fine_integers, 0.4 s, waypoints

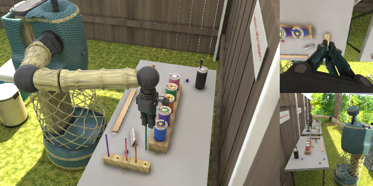R 822 -541 333, 3 0 -100, -18 -98 0, 6. Base. Camera 1065 -1313 1147, -27 73 -63, 94 34 -1
82162,-54124,33294,-31275,2888,-468,600,0,0,0

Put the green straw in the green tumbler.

82317,-49231,41485,-31347,2109,-344,376,2,1,0
